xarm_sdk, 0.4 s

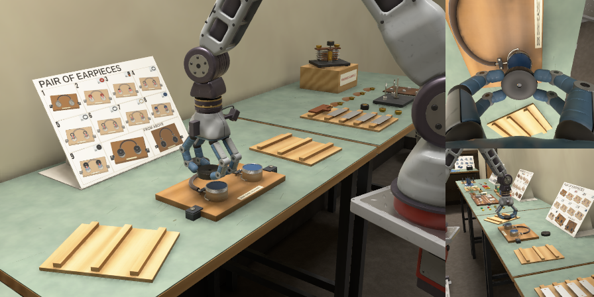R 530 -400 903, 0 -1 -100, -25 97 -1, 43, tips 19 -30 131, 18 29 131, -18 29 131, -18 -31 131. Camera 1047 502 1336, -49 -80 -34, -85 53 -2
arm.set_servo_cartesian([529.9, -399.9, 902.9, -179.7, -0.1, -165.6])
arm.set_gripper_position(293)
arm.move_thumb(18.6, -30.3, 131.5)
arm.move_index(18.4, 29.1, 130.7)
arm.move_middle(-18.4, 29.3, 130.6)
arm.move_ring(-18.4, -30.7, 130.8)

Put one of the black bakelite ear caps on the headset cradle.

arm.set_servo_cartesian([511.1, -404.4, 880.9, -179.7, -0.1, -165.6])
arm.set_gripper_position(194)
arm.move_thumb(18.0, -23.8, 129.3)
arm.move_index(18.4, 16.7, 125.7)
arm.move_middle(-18.4, 16.9, 126.1)
arm.move_ring(-18.4, -16.6, 125.9)
